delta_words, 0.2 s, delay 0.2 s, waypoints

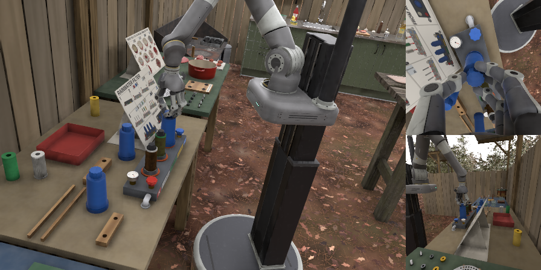R -77 605 1284, 0 100 0, 83 0 -56, 35, tips 0 -25 176, 30 11 174, 0 33 179, -30 10 173. Base. Camera 813, 6 48 87, 99 -12 0

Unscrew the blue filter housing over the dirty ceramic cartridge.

R right 1 near 3 ccw 5 close 14t500505498i500500500m500494499r500499500 B500500500
